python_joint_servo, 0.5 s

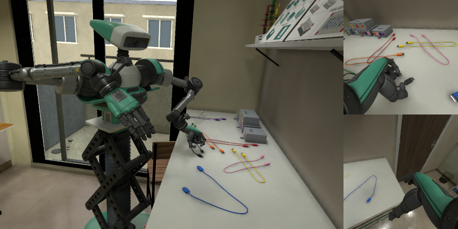R joints 68 106 -51 127 94 -54 57, 416 -336 321, 15 44 -88, 94 -34 0, 96, tips 15 -12 123, 21 106 124, 4 106 125, -13 107 122, -28 104 102. L joints 72 56 -111 133 15 -96 163, 383 189 41, 42 -21 -88, -44 -90 0, 16, tips 17 -25 106, 17 -69 108, 6 -44 74, -10 -40 66, -21 -39 59. Torso joints 341. Base. Camera 851 -860 568, -50 81 -29, 84 54 5
right.servo_j([1.181, 1.849, -0.895, 2.221, 1.637, -0.941, 0.989])
right.gripper.move(0.096)
right.move_thumb(0.015, -0.012, 0.123)
right.move_index(0.021, 0.106, 0.124)
right.move_middle(0.004, 0.106, 0.125)
right.move_ring(-0.013, 0.107, 0.122)
right.move_little(-0.028, 0.104, 0.102)
left.servo_j([1.265, 0.971, -1.936, 2.330, 0.267, -1.672, 2.847])
left.gripper.move(0.016)
left.move_thumb(0.017, -0.025, 0.106)
left.move_index(0.017, -0.069, 0.108)
left.move_middle(0.006, -0.044, 0.074)
left.move_ring(-0.010, -0.040, 0.066)
left.move_little(-0.021, -0.039, 0.059)
torso.move(0.341)
base.move(0.000, 0.000, 0.000)

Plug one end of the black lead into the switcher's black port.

left.servo_j([1.116, 0.910, -1.855, 2.191, 0.189, -1.606, 2.815])
left.gripper.move(0.006)
left.move_thumb(0.017, -0.031, 0.105)
left.move_index(0.018, -0.062, 0.106)
left.move_middle(0.007, -0.044, 0.073)
left.move_ring(-0.010, -0.040, 0.065)
